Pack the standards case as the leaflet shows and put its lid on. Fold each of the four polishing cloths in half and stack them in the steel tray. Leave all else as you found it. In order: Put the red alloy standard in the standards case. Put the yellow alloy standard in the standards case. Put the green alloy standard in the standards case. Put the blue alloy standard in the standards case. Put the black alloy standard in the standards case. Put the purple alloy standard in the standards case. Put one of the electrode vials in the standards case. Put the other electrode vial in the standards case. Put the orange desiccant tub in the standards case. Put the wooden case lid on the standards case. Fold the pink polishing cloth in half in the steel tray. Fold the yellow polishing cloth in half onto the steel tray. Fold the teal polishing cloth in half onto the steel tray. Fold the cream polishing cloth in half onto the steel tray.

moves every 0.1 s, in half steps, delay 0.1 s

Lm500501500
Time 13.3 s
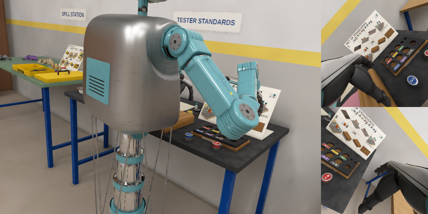C517 R601576503500600500576500566096t515488623i521606624m504606625e561555423 L537583568500600500424500434096t515512623i521394624m504394625e487524617

R498502504t500506501i500494501m500494500 L499498510500502500500t500494501i500506501m500506500
R491506509t500511501i500489501m500488500 L497494528500504500500t500489501i500511501m500512500
R484512516500498500500t500511501i500488501m500488500 L494490550500508500500t500489501i500512501m500512500
R479518522500496500500t500511500i500490500m500489500 L492486570500512500500t500491500i500508500m500506500
R477520526t500510501i500494501m500497500 L491484579500514500500t500489501i500506501m500503500
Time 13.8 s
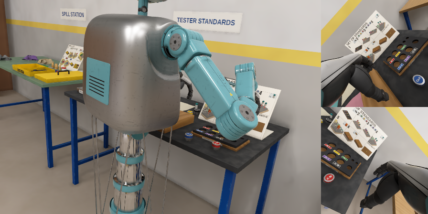C517 R599578505500600500575500566080t515499624i521594626m504595625e560556424 L536582576500600500422500438080t515501624i521406626m504406625e481522622

R475520527500498500500t500501500i500499500m500498500 L491484581500514500500t500498500i500501500m500503500e417462543
R475520527500496500500t500505500i500498500m500498500 L491484581500514500500t500495500i500502500m500502500e420462533
R477520526t501517499i500490500m500493500 L491484581500514500500t500484499i500510500m500506500
R477520526500496500500t500500499i500500499m500498500 L491484581500514500500t499500500i500500499m500503500
R475520525t500495500i500502500 L490482583500512500500t500496500i500503500m500504500
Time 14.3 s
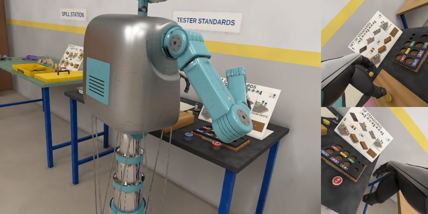C517 R592584513500600500573500568058t516513625i521585626m504588625e559561429 L533577598500600500414500449060t515488625i521414626m504410625e459513632

R475520525500498500500 L490482583500512500500t500509500i500496500m500499500
R475520525500496500500i500502500 L491484581500514500500i500498500m500499500
R477520528 L491484581500514500500e445480502
R477520528500498500500 L493484582500512500500e454478501
R475522525500496500500 L493484582500512500500e466482498
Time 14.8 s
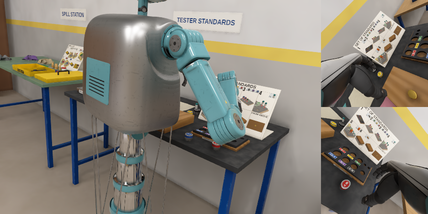C517 R585589520500600500571500570070t515504625i521589626m504589625e557566434 L531573621500600500408500460069t515495625i521411626m504411625e442508634

R475522525 L491484581500514500500
R477520526502498500500 L491484581500514500500
R477520526502496500500 L491484581500514500500
R477518524500496500500 L491484576500514498500
R479516522 L492486568502512500500
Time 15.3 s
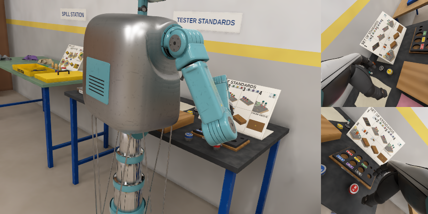C517 R579595527500600500569500573070t515504625i521590626m504589625e553570439 L528568643500600499404500472069t515495625i521411625m504411625e435505633

R484514518500498500500 L494490554502508500500
R488510513 L496494538500506500500
R493506507 L497496524500504500500
hold
hold
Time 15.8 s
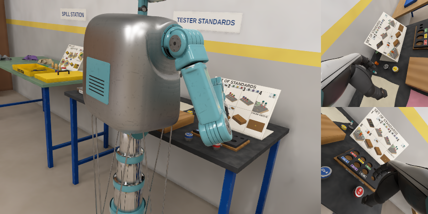C517 R575598530500600500568500573070t515504625i521590626m504589625e551572443 L527566654500600500402500478069t515495625i521411625m504411625e434505633

R500502498t500499500m500499500
R502512500t500504500i500496500m500495500
R504524500
R506540503i500496500m500495500
R508552503t500503500i500497500m500498500
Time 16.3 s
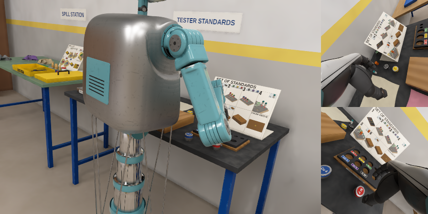C517 R576601530500600500568500573063t515507625i521586626m504585625e550572443 L527566654500600500402500478069t515495625i521411625m504411625e435505633

R508556503
R506556503t500513499i500491499m500495499
R504558500t500499500i500499500m500499500
R504556500t500509499i500494500m500497500
R502550500t500495500i500504500m500502500
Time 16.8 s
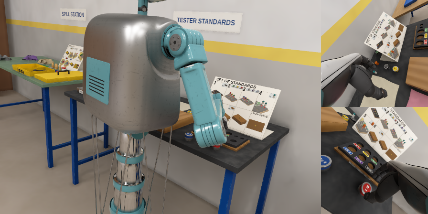C517 R578617531500600500568500573052t515513625i521580625m504581625e547573442 L527566654500600500402500478069t515495625i521411625m504411625e435505633

R502544500t500497500m500502500
R500534500i500504500
R500522500
R500512500
hold
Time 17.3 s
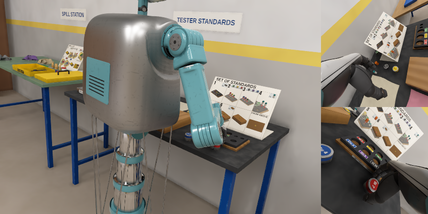C517 R578626531500600500568500573058t515510625i521583625m504583625e544575442 L527566654500600500402500478069t515495625i521411625m504411625e435505633

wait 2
Rt500506500i500495500m500495500
hold
Ri500495500m500495500
Rt500504500i500495500m500495500
Rt500504500i500495500m500495500
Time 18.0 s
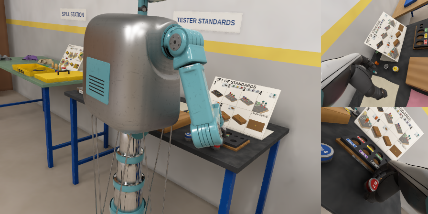C517 R578626531500600500568500573048t515515625i521579625m504579625e544575442 L527566654500600500402500478069t515495625i521411625m504411625e435505633

Rt500504500i500495500m500495500
Rt500504500i500495500m500495500
Rt500499500i500495500m500495500
Ri500495500m500495500
Ri500495500m500495500
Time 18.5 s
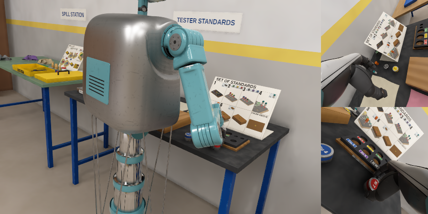C517 R578626531500600500568500573037t515519625i521571625m504571625e544575442 L527566654500600500402500478069t515495625i521411625m504411625e435505633

Ri500501500m500495500
Rt500505499i500498499m500500499
Rt501512498i500495498m500499499
Rt501514498i500492499m500498499
Rt500510499i500494499
Rt500511499i500493499m500496499
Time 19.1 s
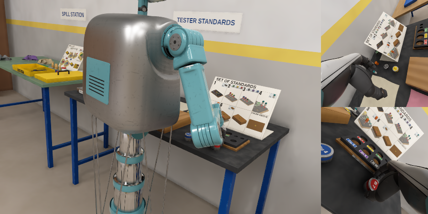C517 R578626531500600500568500573034t515520624i521568625m504569625e544575442 L527566654500600500402500478069t515495625i521411625m504411625e435505633

Rt500511498
Ri499493498
Rt501512498
R500490500
R500474500i500492498
R502454504
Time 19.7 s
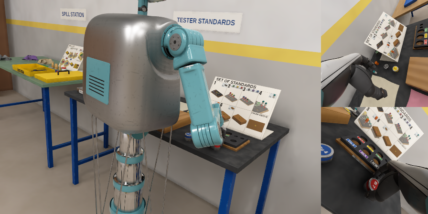C517 R578626531500600500568500573033t515520624i521568625m504568625e544575442 L527566654500600500402500478069t515495625i521411625m504411625e435505633

R501440510t501513497
R501444526t501515497i499491498m500495498
R501464546
R501482564i499490497
R501492577e515514578
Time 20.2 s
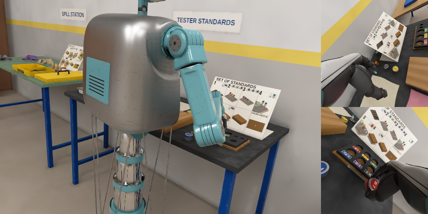C517 R578613537500600500568500573033t515520624i521568625m504568625e547575448 L527566654500600500402500478069t515495625i521411625m504411625e435505633

R503496583
R503498583
R503498583
R501500583
R501500583e524482573
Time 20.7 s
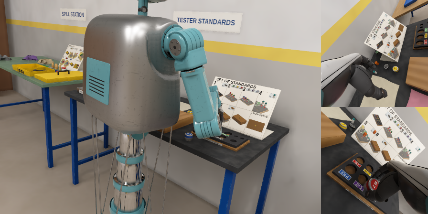C517 R579612558500600499568500573033t515520624i521568625m504568625e550577470 L527566654500600500402500478069t515495625i521411625m504411625e434505633

R503498581e540470569
R505498579e532468570
R503500579e512474572
R500506568 Le502494500
R500516552
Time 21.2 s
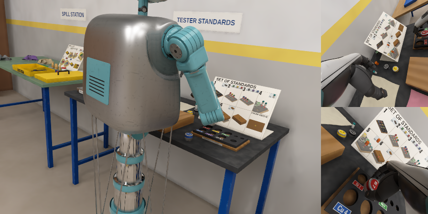C517 R579613580500600499568500573033t515520624i521568625m504568625e556571490 L527566654500600500402500478069t515495625i521411625m504411625e435505633

R500524532
R501526512
R500522500
hold
R500502500
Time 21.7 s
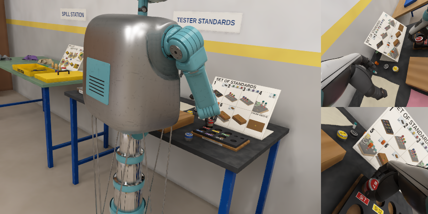C517 R579618588500600500568500573033t515520624i521568625m504568625e554569498 L527566654500600500402500478069t515495625i521411625m504411625e435504633

hold
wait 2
R500502500
R500504500
R500508500
R500510500
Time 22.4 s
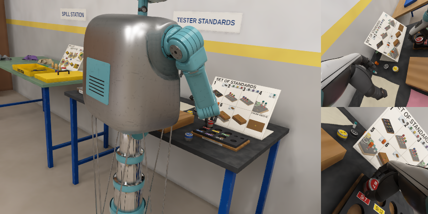C517 R580619588500600500568500573033t515520624i521568625m504568625e553569498 L527566654500600500402500478069t515495625i521411625m504411625e435504633

R500510500
R500508500
R500506500
R500504500
hold
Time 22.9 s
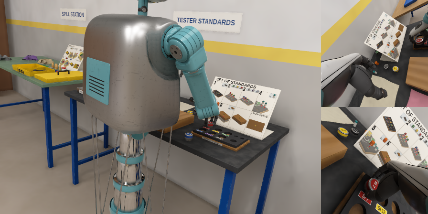C517 R580622588500600500568500573033t515520624i521568625m504568625e553569498 L527566654500600500402500478069t515495625i521411625m504411625e435504633

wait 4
R500502500t500508499i500495499m500498499
Rt499500500i500499500m500499500
Rt500499500i500501500m500501500
Rt500498500i500502500m500502500
Rt500498500i500502500m500502500
Rt500497500i500503500m500503500
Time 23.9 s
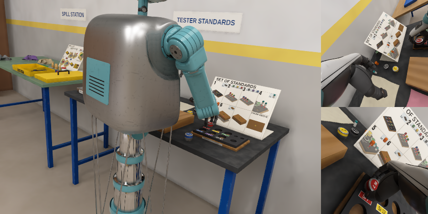C517 R580622588500600500568500573036t515518624i521569625m504570625e553569498 L527566654500600500402500478069t515495625i521411625m504411625e435504633

Rt500491500i500511500m500510500
Rt500489500i500515500m500511500
Rt501489500i500515500
Rt501492500i500505500m501505500
Ri500499500
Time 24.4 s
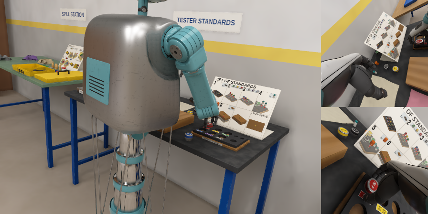C517 R580622588500600500568500573058t515509624i521584625m504581625e553569498 L527566654500600500402500478069t515495625i521411625m504411625e435504633

Ri500496500m500501500
Rt500500499
hold
Rt500502500
Rt499503500
Rt499504500
R500490500t499504500 L504504500t500496500i500505500m500505500
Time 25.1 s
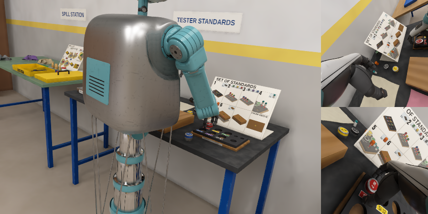C517 R580622588500600500568500573061t516506624i521582625m504582625e553569498 L527566654500600500402500478069t515495625i521411625m504411625e435504633

R500472500t500504501 L508512499500496500500
R500452498 L517522496500492500500t500496500m500505500
R500432496 L523530495500488500500t500496500i500503500m500504500
R504428486t500501500 L527536493500484500500m500501500
R507436471 L529536493500484500500t501485499i500510499m500505499
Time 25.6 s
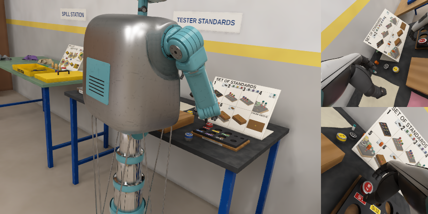C517 R579612588500600500568500573056t515511625i521582625m504582625e554568497 L530571653500600500404500473060t515491625i521416625m504416625e438506633

R510448451e533498459 L529536493502484500500t500499500i500501500m500501500
R514460433e537500442 L527536495502484500500
R517466425e530504435 L527536493500486500500
R517470423 L527538493500486500500m500499500
R517470423 L529536495500484498500
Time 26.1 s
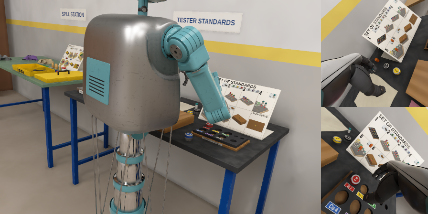C517 R583598574501600500568499573056t515511625i521582625m504582625e562569485 L538581651500600500409499459054t515488625i521418625m504418625e447509633

R517470421 L529536495500484498500
R517470421 L527536493502486500500
R517470421 L527536493502486500500
R517468421 L527538495500484500500e537518490
R517468421 L527538495500484500500
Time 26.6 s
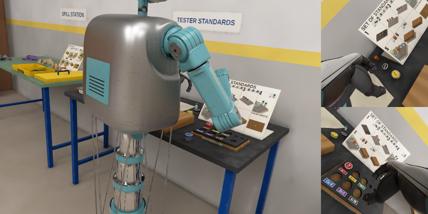C517 R587590553500600501568499573056t515511625i521582625m504582625e566568466 L546590650500600500415500447056t515489625i521418625m504418625e457515632

R517470423 L529536495500486500500
R517470423 L529536495500486500500
R517468421 L525536495502486500500
R517468421 L523538495502488500500
R517470421e505456420 L521540494500490498500
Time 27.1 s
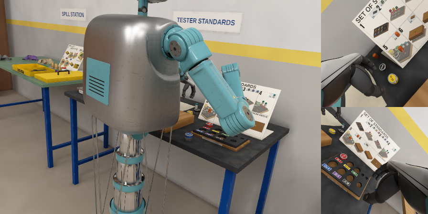C517 R592581531500600500568499573056t515511625i521582625m504582625e569563447 L553601648499600500424499435056t515489625i521418625m504418625e468522628

R517470421e501450420 L519542494500494498500
R517468423500502500500e493448421 L517542496502496500500
R515468423 L513542495
R515468421 L509544495500498500500
R515468423 L506546497
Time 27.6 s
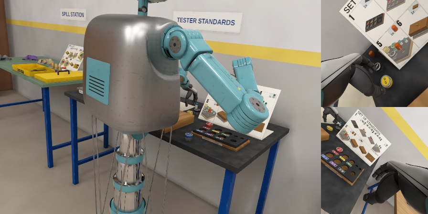C517 R596573510500600501568499573056t515511625i521582625m504582625e568550424 L558612647499600500427500431056t515489625i521418625m504418625e476529622

R516470427 L504542498
R515474435 L502538500
R512478447 L500532500
R509484461 L500524502
R507492477 L500514502
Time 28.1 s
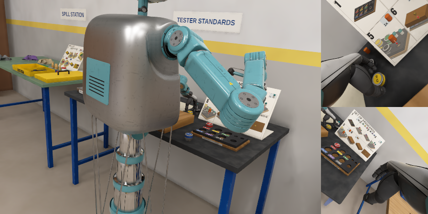C517 R600565492500600501568499573056t515511625i521582625m504582625e558545412 L559623646499600500428499431056t515489625i521418625m504418625e480537617

R503496490
hold
R500500500
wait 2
Lt500495500i500505500m500505500
hold
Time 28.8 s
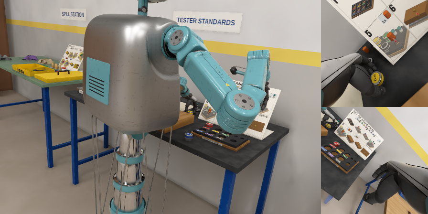C517 R600564489500600500568500573056t515511625i521582625m504582625e556545411 L559625647500600500428500431056t515489625i521418625m504418625e480538616

Lt500495500i500505500m500505500
Lt500496500i500505500m500505500
Lt500496500i500505500m500505500
Lt500496500i500505500m500505500
Lt500496500i500505500m500505500
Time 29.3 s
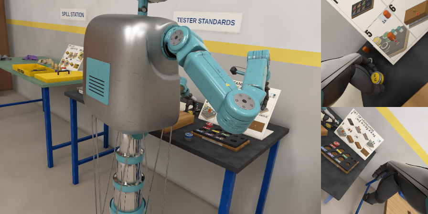C517 R600564489500600500568500573056t515511625i521582625m504582625e556545411 L559624647500600500428500431042t515482625i521426626m504425625e480538616

Lt500495500i500505500m500505500
Lt500495500i500501500m500505500
Lt500496499i500503499m500501499
Lt500490498i500506499m500502499
Lt501484496i500510497m500504498
Li499510497
Lt501484496i499511497m500507498
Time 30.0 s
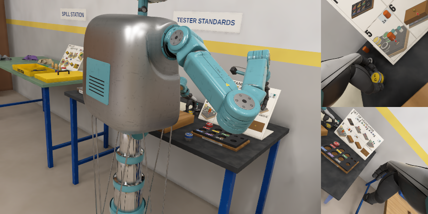C517 R600564489500600500568500573056t515511625i521582625m504582625e556545411 L559625647500600500428500431034t515478624i521430625m504429625e480538616

hold
hold
L500482498e495482511
L498462498e487468523
L496438500e478458532
